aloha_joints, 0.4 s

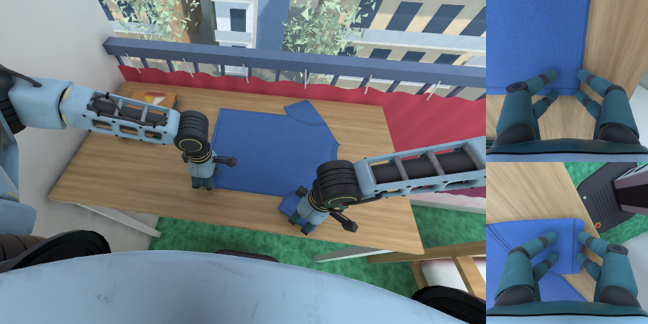R joints 100 43 -129 138 -110 63 129, 281 -140 18, 0 0 -100, -84 54 0, 28, tips 19 -22 131, 19 22 131, -19 22 131, -19 -22 131. L joints 94 46 -119 124 76 -67 80, 357 151 21, 0 0 -100, -100 0 0, 28, tips 19 22 131, 19 -22 131, -19 -22 131, -19 22 131. Torso joints 679. Base. Head 8 60. Camera 119 9 562, 49 7 -87, 14 -99 0
[1.637, 0.811, -2.077, 2.167, 1.335, -1.172, 1.398, 0.25, 0.019, 0.022, 0.131, 0.019, -0.022, 0.131, -0.019, -0.022, 0.131, -0.019, 0.022, 0.131, 1.740, 0.755, -2.257, 2.401, -1.927, 1.102, 2.257, 0.25, 0.019, -0.022, 0.131, 0.019, 0.022, 0.131, -0.019, 0.022, 0.131, -0.019, -0.022, 0.131, 0.679, 0.000, 0.000, 0.000, 0.141, 1.048]

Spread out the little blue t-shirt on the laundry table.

[1.632, 0.808, -2.078, 2.162, 1.330, -1.168, 1.398, 0.25, 0.019, 0.022, 0.131, 0.019, -0.022, 0.131, -0.019, -0.022, 0.131, -0.019, 0.022, 0.131, 1.734, 0.753, -2.259, 2.397, -1.934, 1.099, 2.257, 0.25, 0.019, -0.022, 0.131, 0.019, 0.023, 0.131, -0.019, 0.023, 0.131, -0.019, -0.023, 0.131, 0.679, 0.000, 0.000, 0.000, 0.141, 1.048]
